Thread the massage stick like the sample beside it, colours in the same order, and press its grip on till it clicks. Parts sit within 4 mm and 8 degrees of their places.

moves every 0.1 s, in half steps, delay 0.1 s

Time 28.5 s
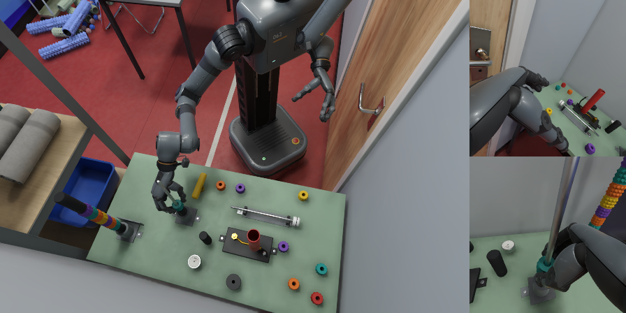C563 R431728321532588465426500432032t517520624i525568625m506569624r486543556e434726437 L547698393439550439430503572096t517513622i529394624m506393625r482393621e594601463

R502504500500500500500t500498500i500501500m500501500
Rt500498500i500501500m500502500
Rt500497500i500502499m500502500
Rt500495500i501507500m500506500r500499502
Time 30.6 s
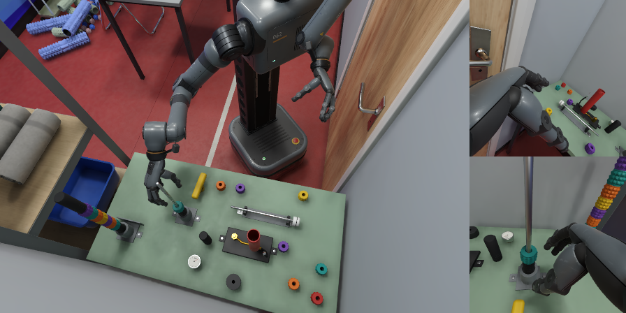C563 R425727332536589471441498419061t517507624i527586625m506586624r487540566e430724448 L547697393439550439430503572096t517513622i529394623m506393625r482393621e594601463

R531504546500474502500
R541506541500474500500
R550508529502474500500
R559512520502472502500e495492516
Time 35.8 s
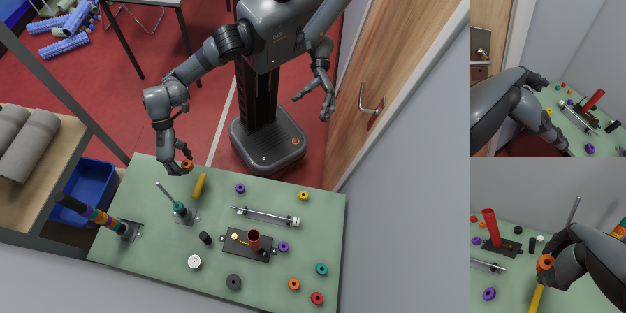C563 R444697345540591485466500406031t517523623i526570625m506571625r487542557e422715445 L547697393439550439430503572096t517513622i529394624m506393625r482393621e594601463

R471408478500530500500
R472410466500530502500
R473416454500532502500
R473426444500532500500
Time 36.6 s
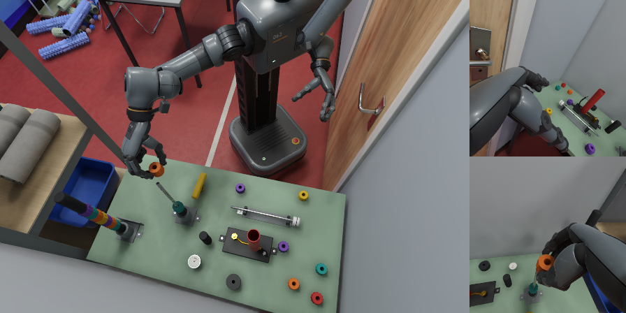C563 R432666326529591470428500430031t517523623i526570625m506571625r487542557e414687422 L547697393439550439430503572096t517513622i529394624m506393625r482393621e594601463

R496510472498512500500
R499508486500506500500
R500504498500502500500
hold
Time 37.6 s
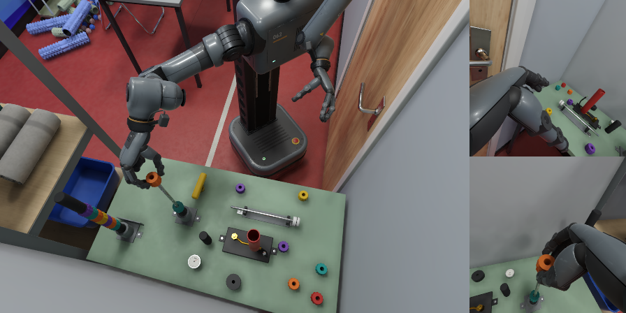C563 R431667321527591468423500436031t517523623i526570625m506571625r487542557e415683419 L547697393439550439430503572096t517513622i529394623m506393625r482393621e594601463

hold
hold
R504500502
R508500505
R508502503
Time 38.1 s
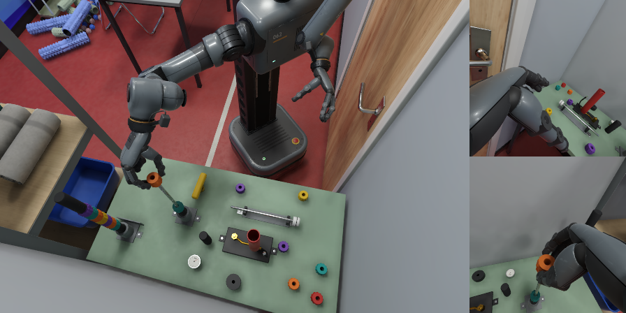C563 R432667321527591468423500436031t517523623i526570625m506571625r487542557e415683419 L547697393439550439430503572096t517513622i529394623m506393625r482393621e594601463

R502506500
R498510498
R498512498
R496510500
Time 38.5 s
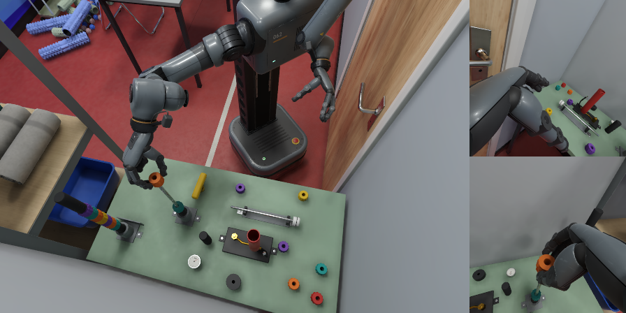C563 R432669321527591468423500436031t517523623i526570625m506571625r487542557e415684419 L547697393439550439430503572096t517513622i529394623m506393625r482393621e594601463

R498510500
R502508500
R502506502
hold
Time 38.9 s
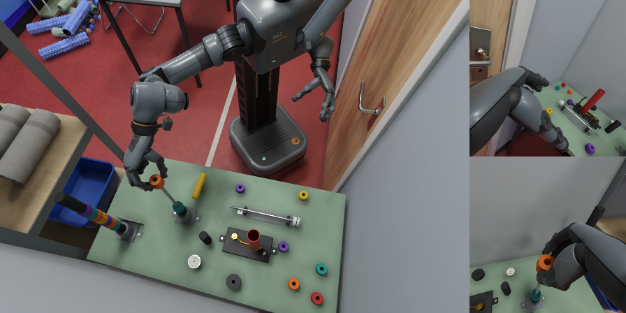C563 R432671321527591468423500436031t517523623i526570625m506571625r487542557e415685420 L547697393439550439430503572096t517513622i529394623m506393625r482393621e594601463

hold
hold
R500518500
R500540500
R500562500e498530526
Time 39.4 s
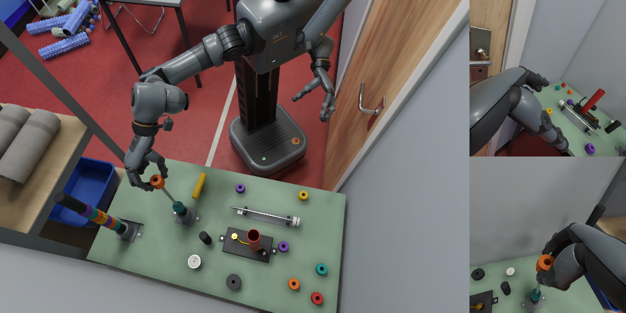C563 R432674321527591468423500436031t517523623i526570625m506571625r487542557e415688422 L547697393439550439430503572096t517513622i529394623m506393625r482393621e594601463

R500578500e498532534
R500586502e500536536
R500592502e502538536
R500594502e504536536
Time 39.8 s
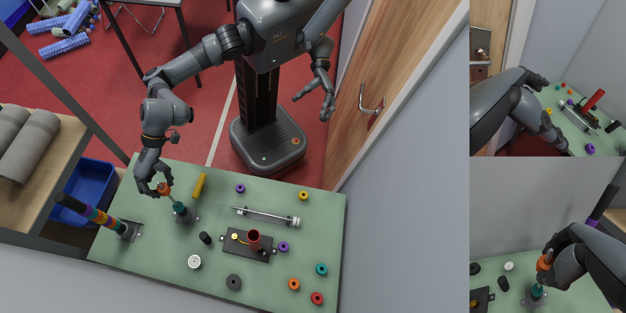C563 R432691321527591468423500436031t517523623i526570625m506571625r487542557e414696429 L547698393439550439430503572096t517513622i529394623m506393625r482393621e594601463

R502594500e504532534
R502590500e506528530
R500582502e506526526
R502566502e507522520
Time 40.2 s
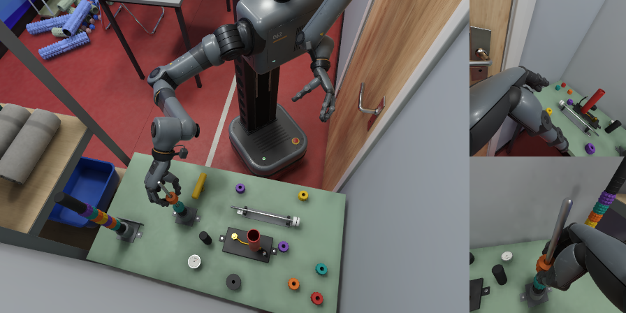C563 R432709321527591468423500436031t517523623i526570625m506571625r487542557e415701435 L547697393439550439430503572096t517513622i529394623m506393625r482393621e594601463

R502550500t501512498i500494499m500493498e505514512
R502528500t500504500i500498500m500498500
R502512500t500499500i500501500m500501500
R502504500t500499500i500501500m500501500
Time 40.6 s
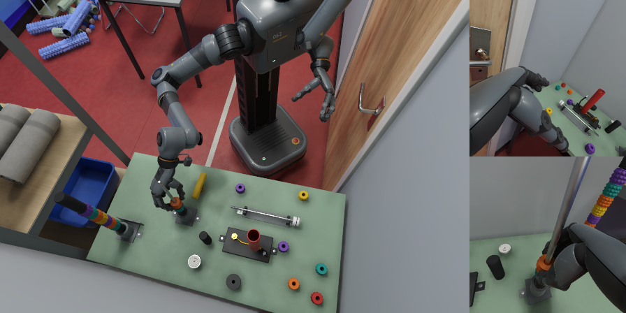C563 R432720321527591467423500436031t516523624i526571625m506571625r487542557e416704438 L547697393439550439430503572096t517513622i529394623m506393625r482393621e593601463

Rt500498500i500502500m500502500
Rt500498500i500502500m500502500
Rt500494500i501505500m500505500r500499501
Rt500490500i501510500m500511500r500499505
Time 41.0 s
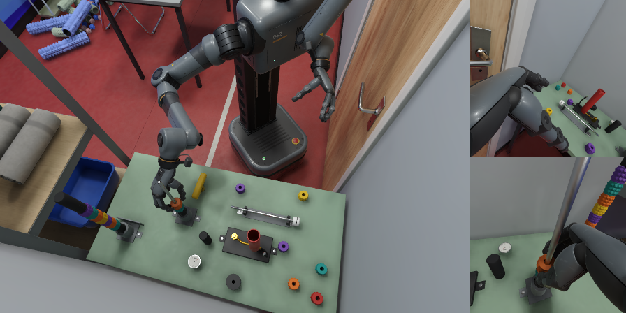C563 R432721321527591468423500436037t516520624i526574625m506574625r487542557e416704438 L547698393439550439430503572096t517513622i529394623m506393625r482393621e593601463

Rm500508500r500498506
R500498502r500499506
R498498502i500501500r500500505
hold
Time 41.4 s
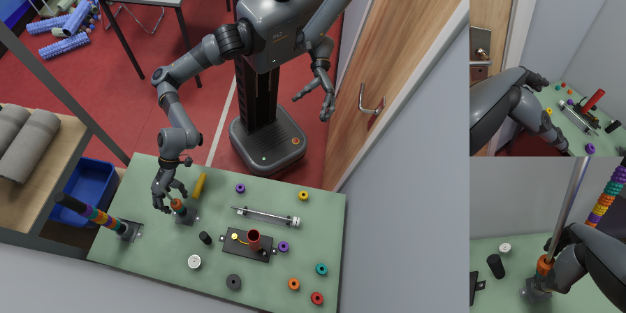C563 R432721321527591468423500436055t516511624i527583625m506583625r487540564e416704438 L547697393439550439430503572096t517513622i529394623m506393625r482393621e594601463

R498500502t501499500r500500502
hold
hold
R493498510500504500500t500497500i500503500m500503500
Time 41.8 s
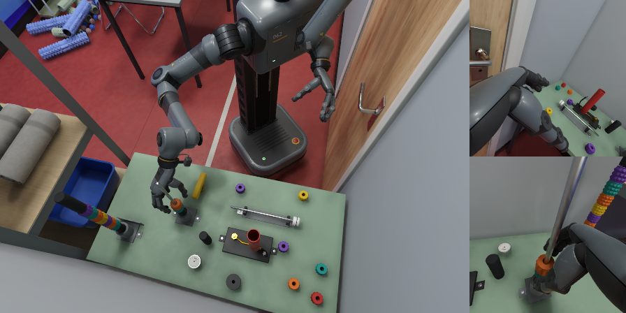C563 R432721321527591468423500436056t517511624i527583625m506583625r487540566e416704438 L547697393439550439430503572096t517513622i529394623m506393625r482393621e594601463

R487496521500508502500
R482500537498514502500
R483506549498518502500
R500520556498520502500
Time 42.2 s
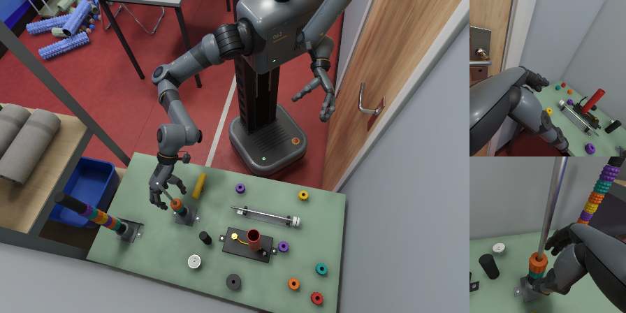C563 R429721326524591465419499441061t517508624i527585625m506585625r487540566e417705442 L547698393439550439430503572096t517513622i529394623m506393625r482393621e594601463

R522532558498520502500e509514547
R541540549500518500500e508514533
R554542537500516500500e509516515
R563540522500516500500e511518491
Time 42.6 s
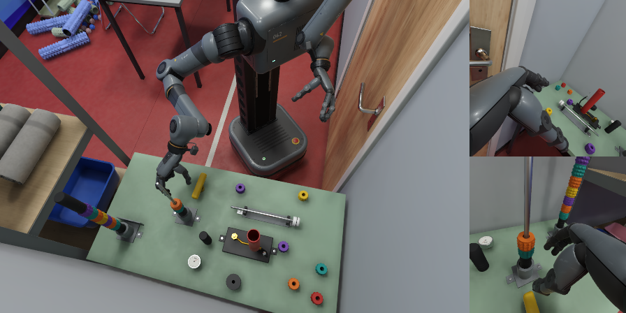C563 R433727338518590461412497453061t517508624i527585625m506586625r487540566e418709452 L547697393439550439430503572096t517513622i529394623m506393625r482393621e594601463

R574534507500514500500
R586530497500510500500
R596526496502508500500
R598522506e518518443
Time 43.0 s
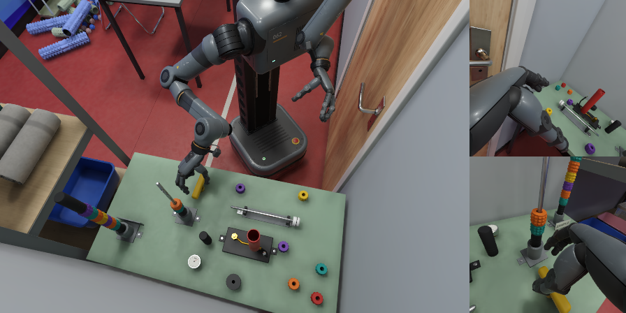C563 R451735340513590458407497464061t517508624i527585625m506586625r487540566e423715443 L547697393439550439430503572096t517513622i529394624m506393625r482393621e594601463

R595516518e519516453
R588510534502498498500e518518471
R581510543502494496500e517516481
R567512542504492496500e513512491
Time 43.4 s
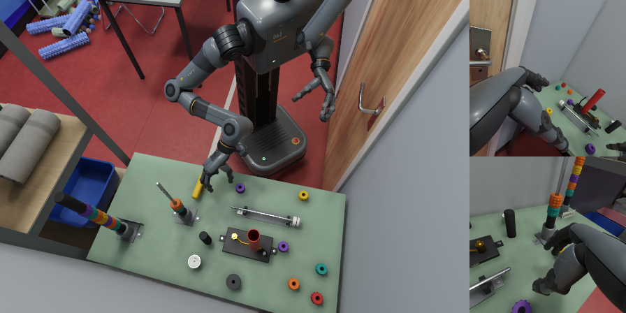C563 R469738344513590459406497465061t517508624i527585625m506586625r487540566e426718436 L547698393439550439430503572096t517513622i529394623m506393625r482393621e593601463

R552516533504492498500e510510495
R535524514502492498500e506506498
R518528499502494498500e502504500
R506518496
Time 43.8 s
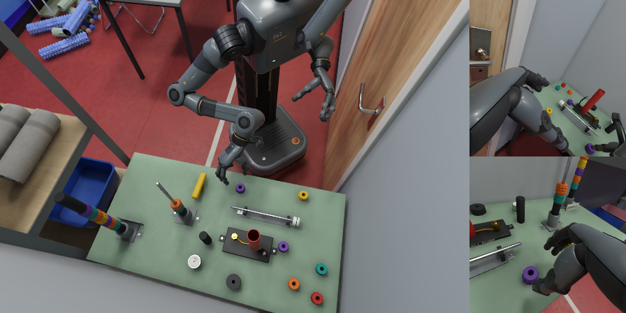C563 R482743351516591461409499459061t517508624i527585625m506586625r487540566e428720434 L547698393439550439430503572096t517513622i529394623m506393625r482393621e594601463

R502506498
hold
hold
R502514494
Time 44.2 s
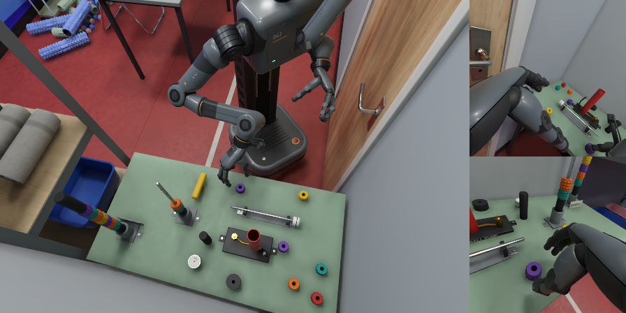C563 R482744351517591462409500459061t517508624i527585625m506586625r487540566e428720434 L547697393439550439430503572096t517513622i529394623m506393625r482393621e594601463

R505532486t500502500i500498500m500497500
R509540483t500504500i500496500m500495500
R509540483i500496500
R507534486t500499500i500501500m500499500
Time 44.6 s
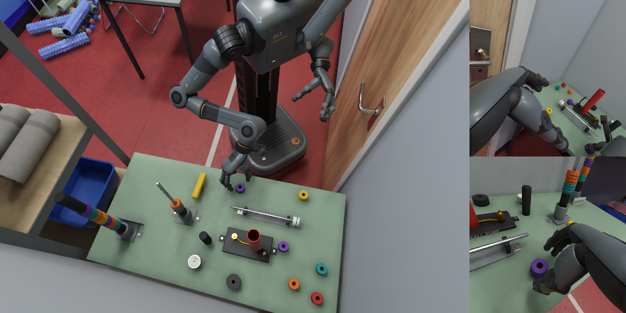C563 R484751348517591462409500459056t517510624i527583625m506582625r487540566e430722433 L547698393439550439430503572096t517513622i529394623m506393625r482393621e594601463

R505524490t500504500i500498500m500497500e500500494
R502512496t500501500m500499500
R500504500t500503500i500498500m500498500
Rt500509499i500495500m500496499r500500498
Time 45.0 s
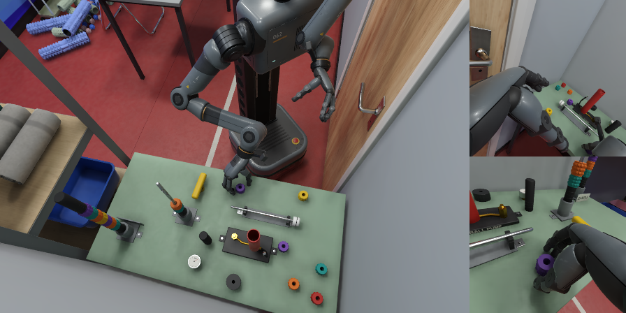C563 R484756346517591462409500459051t517512624i527581625m506580625r487540566e431722432 L547697393439550439430503572096t517513622i529394624m506393625r482393621e594601463

R498500500t500501500i500499500m500501500r500500501
Rt500501500i500498500m500497500r500500501
Rt500503500i499495500m500495500
Rm500495500
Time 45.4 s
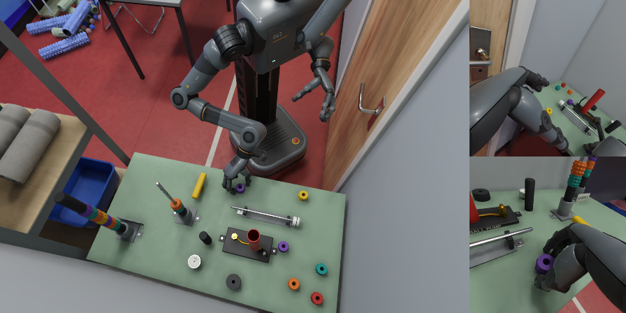C563 R484756346517591462409500459046t517516624i526578625m506578625r487540567e431722432 L547697393439550439430503572096t517513622i529394624m506393625r482393621e594601463

Ri499494500m500495500
Rt500504500i499494500m500495500
Rt500504500i499494500m500495500
Rt500504500i499494500m500495500
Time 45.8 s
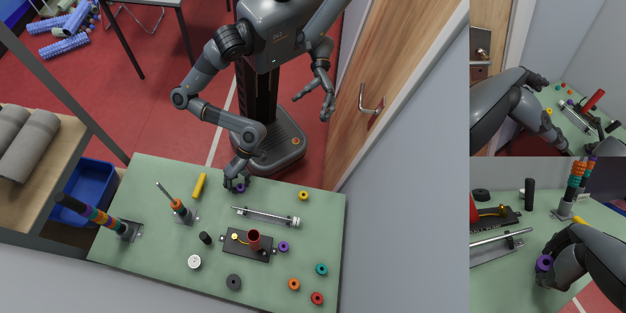C563 R484756346517591462409500459034t517520624i526571625m506571625r487540567e431722432 L547697393439550439430503572096t517513622i529394624m506393625r482393621e594601463

Rt500502499i500498499m500499499
Rt501509498i500496498m500497498r500500498
Rt501515497i499493498m500495498r500500497
R500496500500498500500t501517497i499492498m500493498
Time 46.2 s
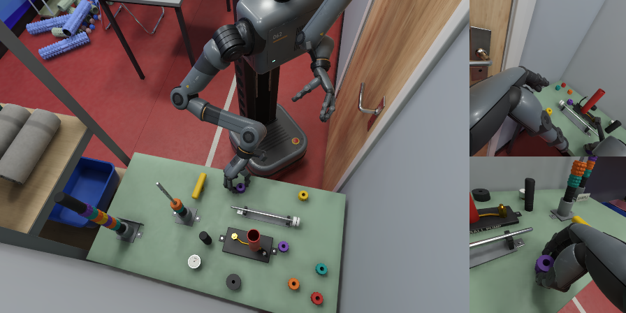C563 R484756346517591462409500459032t517521623i526569624m506569624r487540566e431722432 L547698393439550439430503572096t517513622i529394623m506393625r482393621e594601463

R500484500500496500500r500500497
R496466498500494500500i499491498r500500497
R483446491500492500500r500500497
R469432482500488500500r500500497e474470502
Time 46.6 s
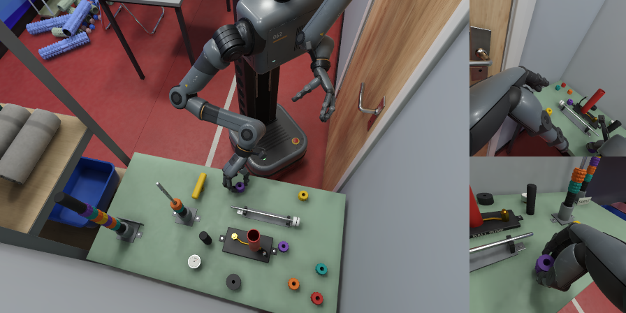C563 R483751345519591463410500455030t516522623i526569625m506569624r487540562e430721432 L547697393439550439430503572096t517513622i529394624m506393625r482393621e594601463

R454424471500486500500e470464504
R442420464500486500500t502515497r500501497e471468508
R438418464500486500500e475472508
R438416468498488500500
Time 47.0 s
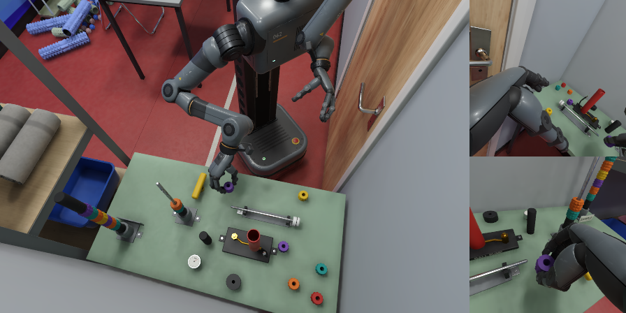C563 R471732338523591466416500445030t516522623i526569625m506569624r487541558e423713434 L547698393439550439430503572096t517513622i529394624m506393625r482393621e594601463

R442412474498490500500r500501499
R447408481500490502500
R454404491500492502500e491482485
R460400501500494500500e491480483
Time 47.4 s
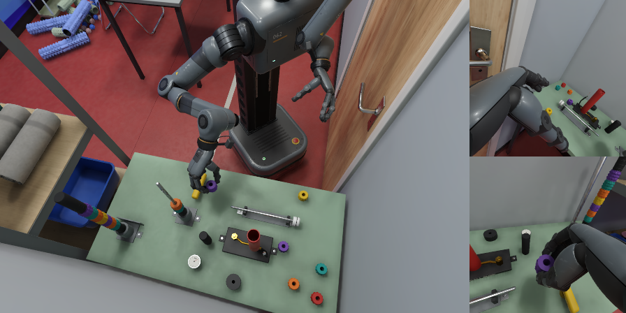C563 R461714334525591467421500439030t516522623i526569625m506569624r487542557e421711433 L547697393439550439430503572096t517513622i529394623m506393625r482393621e594601463

R465398510500494500500e493482478
R469398514e496482472
R469400514500498502500e494472468
R465404508e479446479
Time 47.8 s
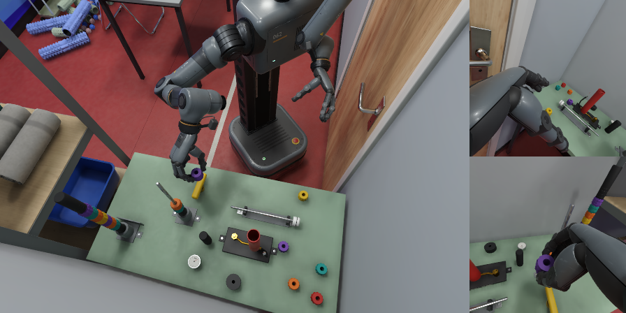C563 R453692336527591468423500436030t517522623i526569625m506569624r487542557e420707428 L547697393439550439430503572096t517513622i529394623m506393625r482393621e594601463

R454408495500500500500e466422494
R445412484e468414500
R440420472498502500500e483430489
R440434460498504500500
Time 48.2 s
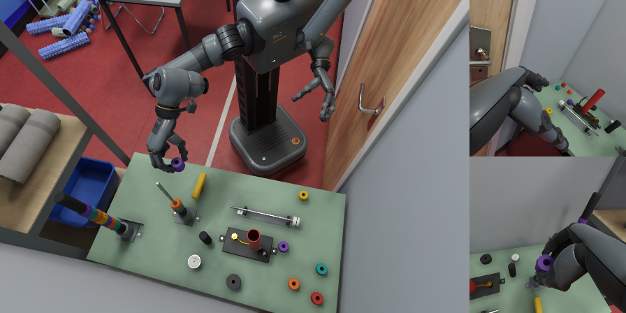C563 R441670333526591468423500436030t517522623i526569625m506569624r487542557e414688424 L547697393439550439430503572096t517513622i529394624m506393625r482393621e594601463

R451462451500506500500
R463488450
R475506458498504502500
R488514473
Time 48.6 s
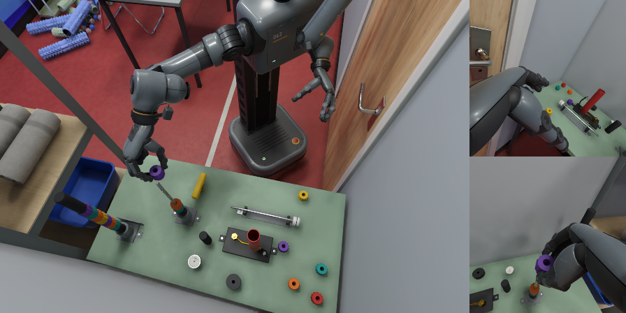C563 R433665324526591468421501438030t517522623i526569625m506569624r487542557e414682420 L547698393439550439430503572096t517513622i529394623m506393625r482393621e594601463

R497510488
R498504496500502500500
hold
R500500502
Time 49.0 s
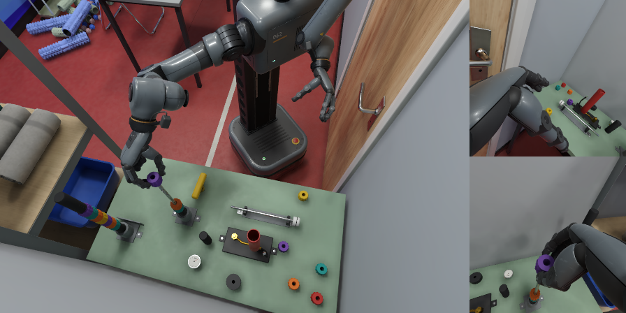C563 R431667321525591467420500440030t517522623i526569625m506569624r487542557e414682419 L547697393439550439430503572096t517513622i529394623m506393625r482393621e594601463

hold
R502502502
R502504502
R500508500
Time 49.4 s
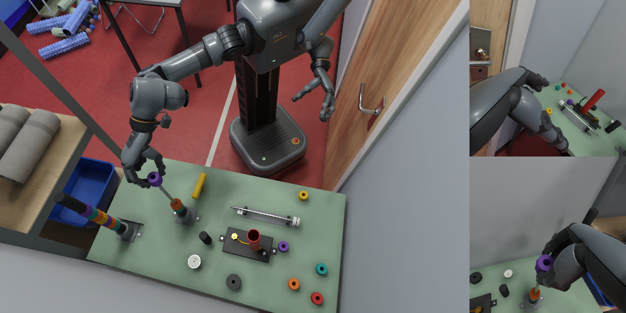C563 R431668321525591467420500440030t517522623i526569625m506569624r487542557e414682419 L547697393439550439430503572096t517513622i529394623m506393625r482393621e594601463

R498510500
R498510498
R498510498
R500510500
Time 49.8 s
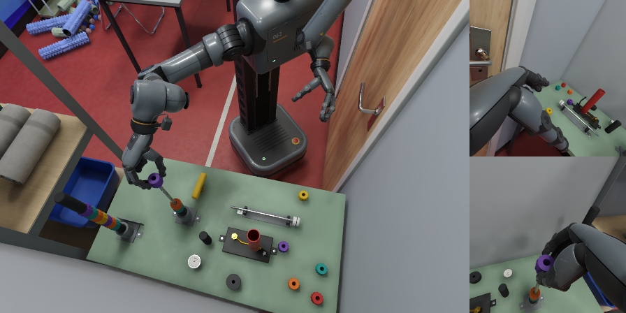C563 R431670321525591467420500440030t517522623i526569625m506569624r487542557e414683420 L547697393439550439430503572096t517513622i529394624m506393625r482393621e594601463

R500510502
R500506500
hold
Rt503516496r500501499
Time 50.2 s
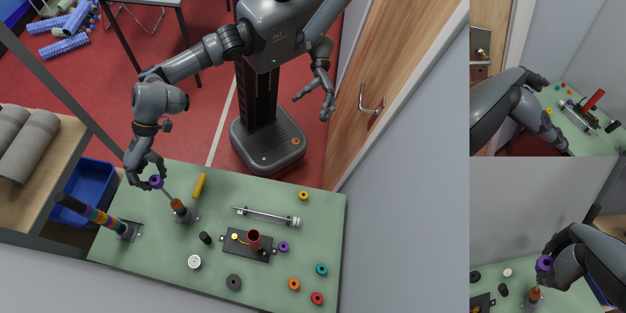C563 R431672321525591467420500440030t517522623i526569625m506569624r487542557e414684421 L547697393439550439430503572096t517513622i529394624m506393625r482393621e594601463

hold
hold
hold
R502520502e497508512
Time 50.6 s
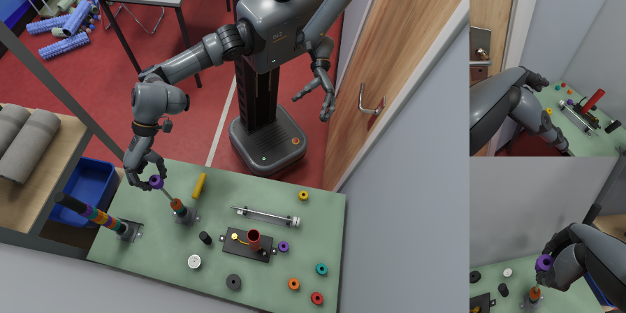C563 R431671321525591467420500440030t518522623i526569625m506569624r486543556e414684421 L547697393439550439430503572096t517513622i529394623m506393625r482393621e594601463

R502544502e497520520
R500568502e496530530
R498584500
R500592500
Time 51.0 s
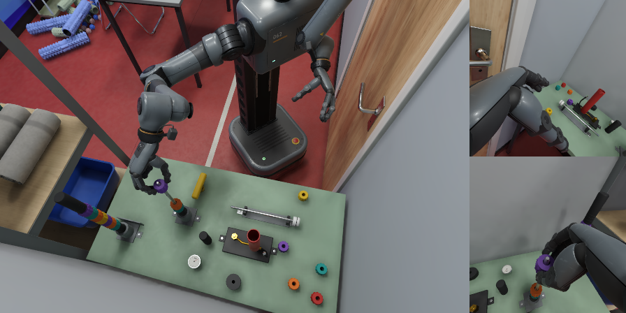C563 R431683321525591467420500440030t518522623i526569625m506569624r486543556e414688425 L547698393439550439430503572096t517513622i529394623m506393625r482393621e594601463

R502596500
R500596502e502532536
R500588502t501515497e502526534
R502572502e502522526
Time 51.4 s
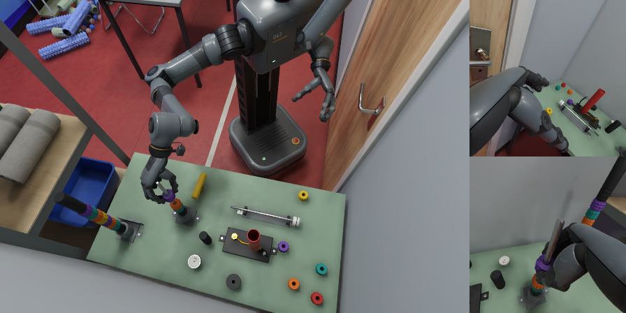C563 R431703321525591467420500440030t518522623i526569625m506569624r486543556e414696432 L547698393439550439430503572096t517513622i529394624m506393625r482393621e594601463

R502554502t501511498i499493499m500495499e503516516
R500530500t500504500i500498500m500498500
R500512500t500499500i500501500m500501500
Ri500501500m500501500
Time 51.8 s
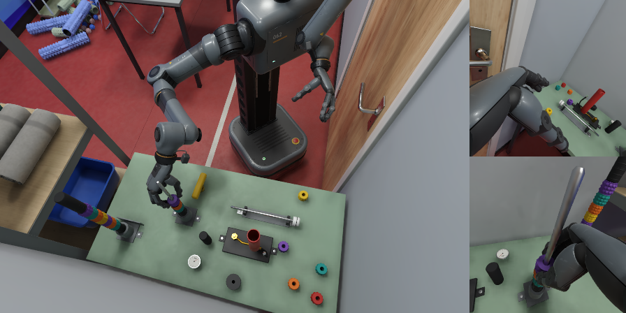C563 R431713321525591467420500440032t517521624i526570625m506569625r486543556e414700436 L547697393439550439430503572096t517513622i529394623m506393625r482393621e594601463

Rt500499500i500502500m500502500
Rt500498500i500502500m500502500
Rt500495500i501507500m500507500r500499502
Rt500490500i501511500m500511500r500499505
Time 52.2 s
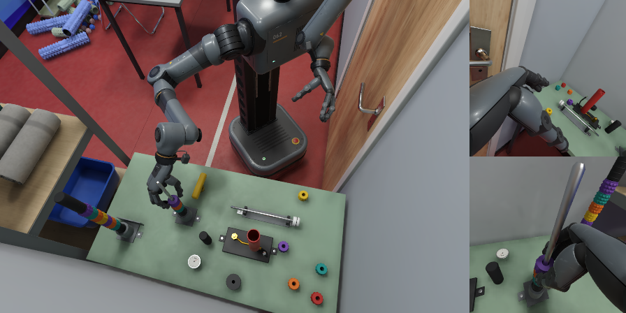C563 R431714321525591467420500440037t517519624i526573625m506572625r486543556e415700436 L547697393439550439430503572096t517513622i529394623m506393625r482393621e594601463

Rt500492500r500499505
Rr500499505
Rr500499505
R498498504500498500500t500497500i500503500m500504500r500499504
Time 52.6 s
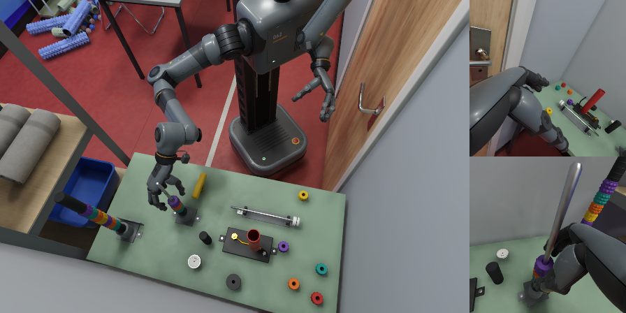C563 R431714321525591467420500440055t517511624i527583625m506582625r487541562e415700436 L547697393439550439430503572096t517513622i529394623m506393625r482393621e594601463

R489496515500494500500t500497500r500499503
R478494533502490498500
R473490552502484498500
R486488565502482498500
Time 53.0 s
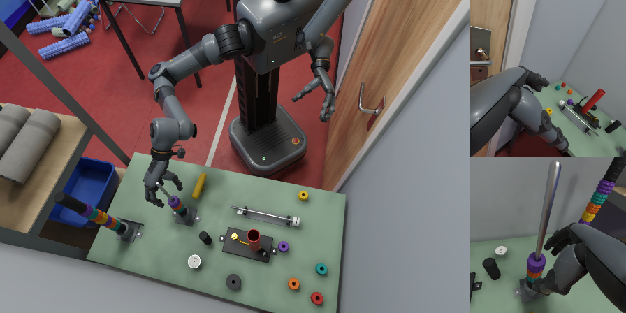C563 R428713326528591469424501435061t517508624i527585625m506586625r487540566e414701440 L547698393439550439430503572096t517513622i529394624m506393625r482393621e594601463

R510486571504480498500e502504562
R538490565504480498500e503500552
R565498546504480498500e504502532
R585506523504478498500e502502506
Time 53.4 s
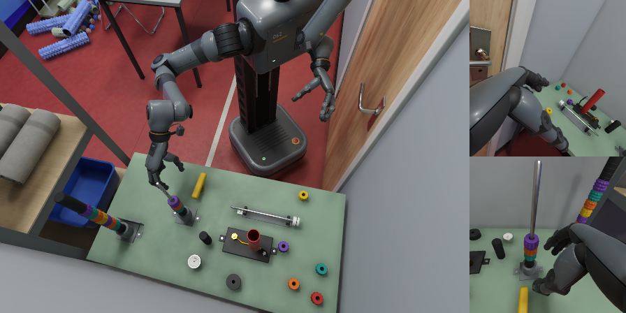C563 R435710342533591476436503423061t517508624i527585625m506586625r487540566e415703454 L547697393439550439430503572096t517513622i529394623m506393625r482393621e594601463

R594516500504478498500e497498482
R599522484502480498500e496496464
R600526472502480498500e495496450
R600528468502482496500e498494440
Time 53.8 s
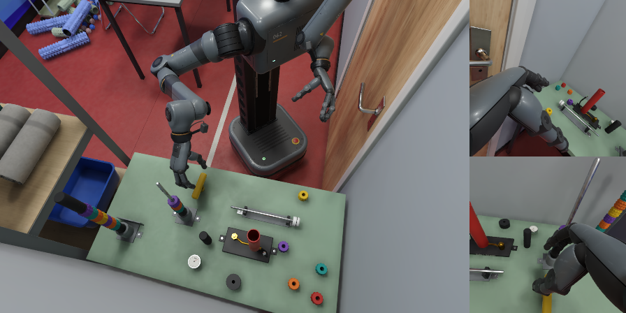C563 R453714341537591483447505415061t517508624i527585625m506586625r487540566e415702450 L547697393439550439430503572096t517513622i529394624m506393625r482393621e593601463

R598528468500484496500e502494436
R598528470498486498500e504492436
R598528472500486498500e506490434
R600528478498488498500e512492433
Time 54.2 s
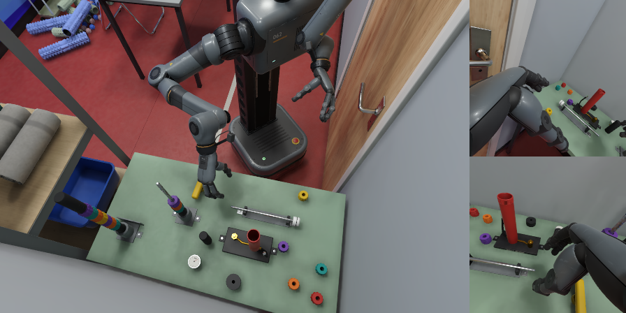C563 R478721334540591489459507409061t517508624i527585625m506586625r487540566e415700433 L547697393439550439430503572096t517513622i529394623m506393625r482393621e593601463

R601528486498490498500e516494435
R603528495498490498500e520498435
R604526501496492498500e526502438
R604526509496494498500
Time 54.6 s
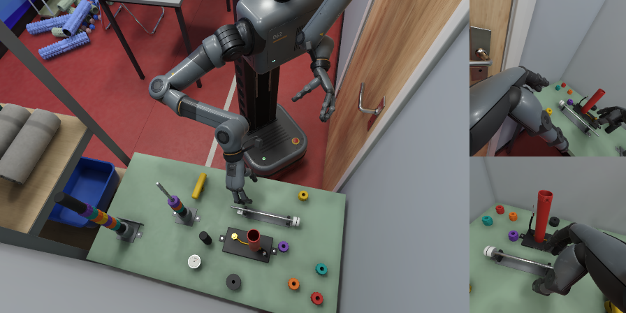C563 R501728332541590490466506406061t517508624i527585625m506586625r487540566e420699418 L547697393439550439430503572096t517513622i529394624m506393625r482393621e593601463

R605526515496494498500
R603530519496496498500
R601530522496498500500
R597534522496498500500
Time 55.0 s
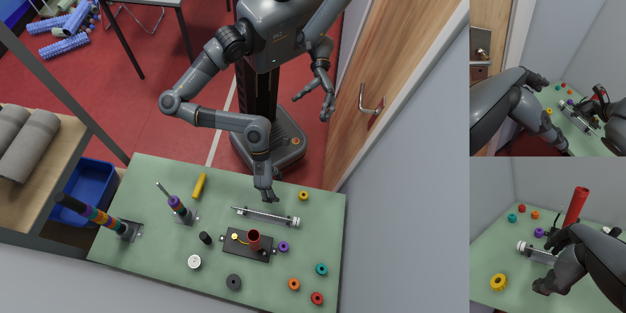C563 R520733335542590489468503405061t517508624i527585625m506586625r487540566e427704409 L547698393439550439430503572096t517513622i529394624m506393625r482393621e593601463

R585542515496498500500
R565544510496500500500e547536479
R540540503e529522490
R518528499498500498500
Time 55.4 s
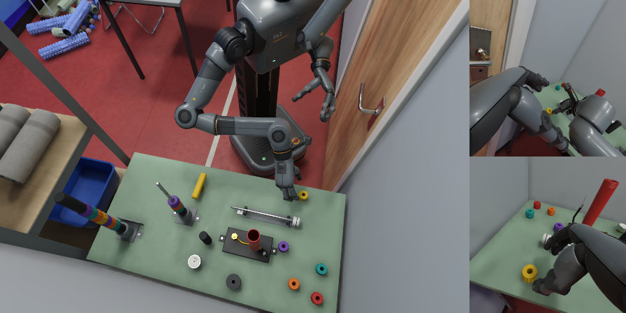C563 R537742338542590486468500405061t517508624i527585625m506586625r487540566e440713402 L547698393439550439430503572096t517513622i529394623m506393625r482393621e593601463

hold
hold
R500500500
R500502500
